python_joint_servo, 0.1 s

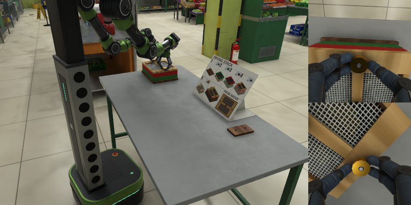R joints -22 37 59 40 -100 86, 606 62 113, 1 0 -100, 51 -86 1, 24, tips 0 -21 145, 12 21 146, -12 21 146. L joints 9 24 81 18 -69 153, 668 285 113, -1 -1 -100, 96 -29 -1, 25, tips 0 22 145, 12 -20 146, -12 -21 146. Torso joints 695. Base. Camera -498 -1351 746, 51 72 -46, 81 -58 -1
right.servo_j([-0.381, 0.644, 1.030, 0.692, -1.745, 1.510])
right.gripper.move(0.024)
right.move_thumb(0.000, -0.021, 0.145)
right.move_index(0.012, 0.021, 0.146)
right.move_middle(-0.012, 0.021, 0.146)
left.servo_j([0.163, 0.415, 1.408, 0.315, -1.205, 2.664])
left.gripper.move(0.025)
left.move_thumb(0.000, 0.022, 0.145)
left.move_index(0.012, -0.020, 0.146)
left.move_middle(-0.012, -0.021, 0.146)
torso.move(0.695)
base.move(0.000, 0.000, 0.000)

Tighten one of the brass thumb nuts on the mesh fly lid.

right.servo_j([-0.379, 0.659, 1.004, 0.702, -1.771, 1.464])
right.gripper.move(0.007)
right.move_thumb(0.000, -0.012, 0.141)
right.move_index(0.012, 0.013, 0.144)
right.move_middle(-0.012, 0.013, 0.143)
left.servo_j([0.157, 0.409, 1.416, 0.281, -1.184, 2.714])
left.gripper.move(0.022)
left.move_thumb(0.000, 0.019, 0.144)
left.move_index(0.012, -0.017, 0.145)
left.move_middle(-0.012, -0.017, 0.145)
